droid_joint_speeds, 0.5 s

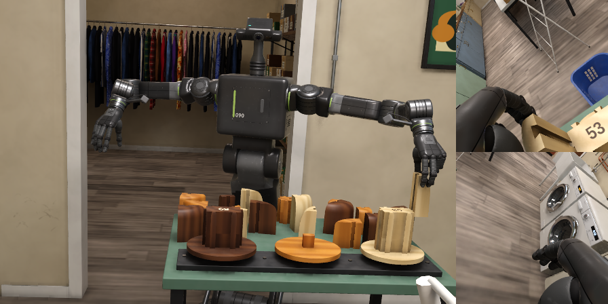R joints 31 87 -28 115 71 -62 30, 424 -418 263, 0 0 -100, 100 1 0, 96, tips 15 -12 123, 21 106 124, 4 106 125, -13 107 122, -28 104 102. L joints 58 81 -48 75 74 -63 11, 465 638 275, -1 3 -100, -94 -33 0, 38, tips 14 -19 124, 23 -72 125, 6 -72 125, -10 -43 56, -22 -42 51. Torso joints 388. Base. Camera 2021 497 623, -94 -28 -20, -29 95 5

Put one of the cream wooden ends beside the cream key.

[0.00, 0.00, 0.00, 0.00, 0.00, 0.00, 0.00, 0.00, 0.000, 0.000, 0.000, 0.000, 0.000, 0.000, 0.000, 0.000, 0.000, 0.000, 0.000, 0.000, 0.000, 0.000, 0.000, -0.24, 0.01, -0.09, -0.01, 0.04, 0.32, 0.09, 0.76, 0.000, 0.000, 0.000, 0.000, 0.000, 0.000, 0.000, 0.000, 0.000, 0.000, 0.000, 0.000, 0.000, 0.000, 0.000, 0.000, 0.000, 0.000, 0.000]
